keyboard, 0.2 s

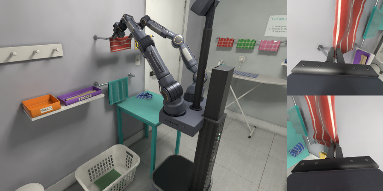R -118 95 1571, -60 58 56, -42 -82 40, 5. L -250 95 1431, -60 58 56, 42 82 -40, 9. Base. Camera 796, 0 40 92, 100 -1 0

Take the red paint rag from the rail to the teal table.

R> d2 r1 s1 x3 L> d2 r2 s2 x3
